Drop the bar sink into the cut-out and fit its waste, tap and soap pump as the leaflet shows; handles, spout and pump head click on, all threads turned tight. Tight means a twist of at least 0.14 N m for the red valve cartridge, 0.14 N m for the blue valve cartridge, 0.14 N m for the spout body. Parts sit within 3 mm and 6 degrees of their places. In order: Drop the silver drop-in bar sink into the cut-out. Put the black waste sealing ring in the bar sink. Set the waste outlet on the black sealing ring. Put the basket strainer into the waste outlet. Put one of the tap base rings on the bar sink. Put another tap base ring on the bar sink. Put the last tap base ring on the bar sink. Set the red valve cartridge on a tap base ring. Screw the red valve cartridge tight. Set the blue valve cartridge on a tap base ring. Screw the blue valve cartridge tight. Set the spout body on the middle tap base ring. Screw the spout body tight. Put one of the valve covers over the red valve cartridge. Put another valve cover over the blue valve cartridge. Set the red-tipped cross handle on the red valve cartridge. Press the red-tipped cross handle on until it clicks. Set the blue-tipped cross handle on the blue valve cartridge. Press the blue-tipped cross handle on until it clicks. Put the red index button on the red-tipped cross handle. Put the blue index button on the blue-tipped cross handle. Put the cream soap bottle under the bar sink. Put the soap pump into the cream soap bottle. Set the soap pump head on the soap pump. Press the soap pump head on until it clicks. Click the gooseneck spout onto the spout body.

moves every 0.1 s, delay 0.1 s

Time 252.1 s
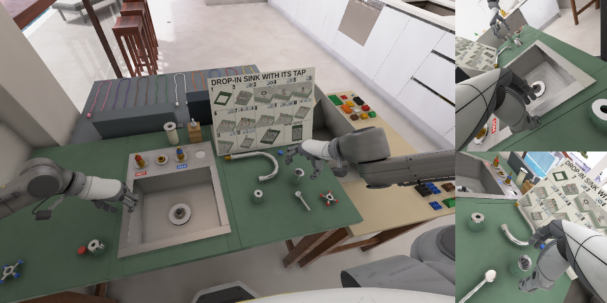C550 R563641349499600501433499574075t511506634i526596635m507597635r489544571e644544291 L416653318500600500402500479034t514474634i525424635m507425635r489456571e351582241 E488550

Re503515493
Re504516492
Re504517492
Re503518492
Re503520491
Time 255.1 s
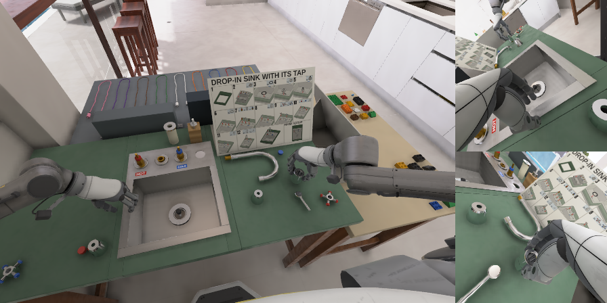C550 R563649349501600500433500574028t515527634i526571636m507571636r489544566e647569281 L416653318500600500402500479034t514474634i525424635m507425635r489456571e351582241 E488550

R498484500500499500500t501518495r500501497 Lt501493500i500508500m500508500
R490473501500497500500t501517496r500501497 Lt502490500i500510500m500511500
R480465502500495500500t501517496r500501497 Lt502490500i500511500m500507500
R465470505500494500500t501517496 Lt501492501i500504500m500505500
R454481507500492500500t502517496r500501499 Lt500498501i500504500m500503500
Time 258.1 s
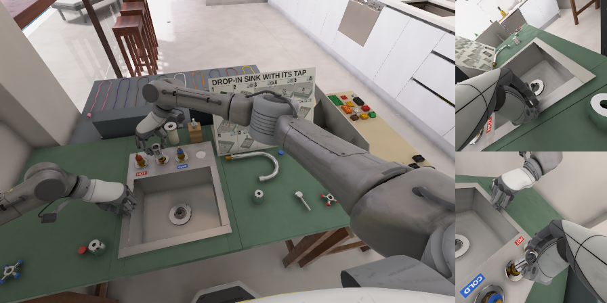C550 R434642372500600500411500455028t515527634i526571636m507571635r489546561e528578339 L416657318501600500402501479005t517460635i526440635m507439635r489456571e353585241 E488550

Rt501518495 Li501495502
Rt501518495
Rt501518495
R503503500t501518495 Li501495502m499499501
R503508501t501518496
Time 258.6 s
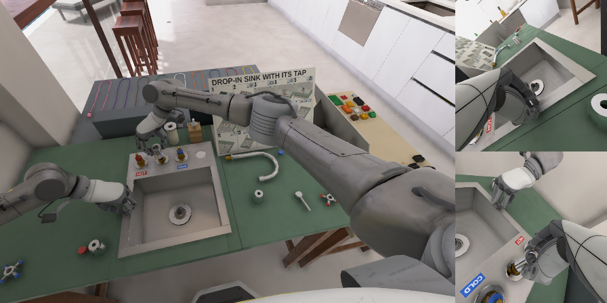C550 R434642372500600500411500455028t515527634i526571636m507571635r489546561e527578339 L416657318501600500402501479005t517460635i526440635m507439635r489456571e352585241 E488550

R502510500t501517496 Li501494502m499498501
R501508499t501517496 Lm500498501
R501504499t501518495m500493497e494500499
Rt501518495e495497500 Li501493501
R501499499t501518495
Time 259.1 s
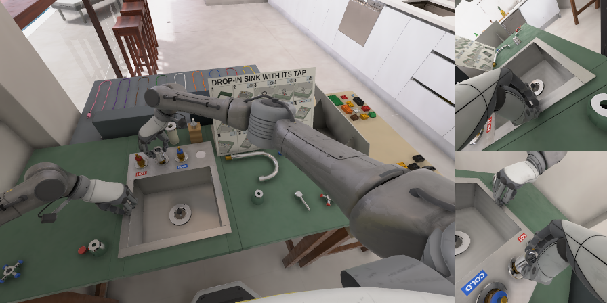C550 R434647372500600500411500455028t515527634i526571636m506571635r489546561e526580338 L416657318501600500402501479005t517460635i526440636m506439636r489456571e352585241 E488550

Rt501518495
Rt501518495 Lm501498501
R501499499500503500500t501518496
R501499499500507500500t501518496
R501498499500515500500t501517496
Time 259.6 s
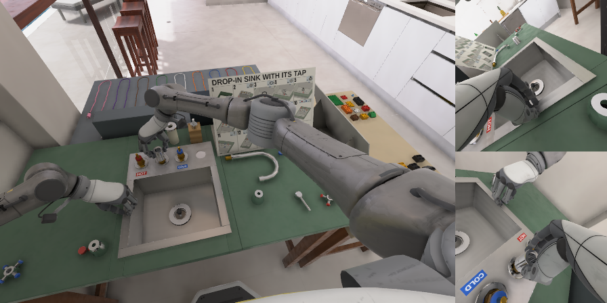C550 R434647372500600500410500456028t515526634i526571636m507571635r489546561e527579338 L416657318501600500402501479005t517460635i526439635m507439635r489456571e353585241 E488550

R502499500500523500500t501518496
R502499500500533500500t501518495 Li501495502
R502499500500541500500t501518495e528514501
R501499499501545501500t501518495
R501499499501547501500t501517495 Li501495502
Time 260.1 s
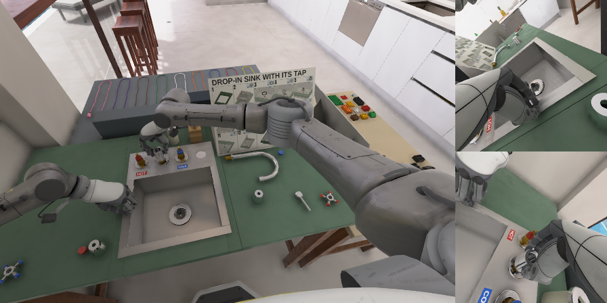C550 R434647373502600500400502504028t515527634i526571636m507571635r489546561e539583341 L416657318501600500402501479005t517460635i526439635m507439635r489456571e352585241 E488550

R501499499501548501500t501517495
R500499500501548501500t501517495
R500499500501548500500t501517496
R501499500501548500500t501518496 Lm500498501
R501499500501548500500t501518496m500493498
